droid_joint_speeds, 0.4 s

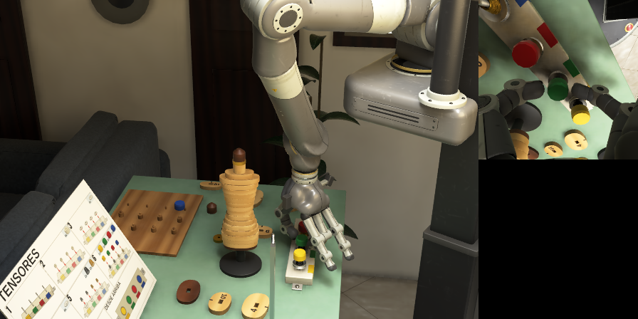R joints -71 72 -19 136 135 38 96, 235 174 54, 0 0 -100, -98 18 0, 37, tips 0 -31 158, 30 121 160, 0 29 160, -30 121 160. Torso joints 971. Base. Camera -520 1336 981, 56 -69 -45, -78 -63 -1

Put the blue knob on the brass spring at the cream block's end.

[0.00, -0.15, -0.06, 0.10, -0.11, -0.03, -0.08, 0.76, 0.000, 0.000, 0.000, 0.000, 0.006, -0.007, 0.000, 0.000, 0.000, 0.000, 0.002, 0.001, 0.000, 0.000, 0.000, 0.000]
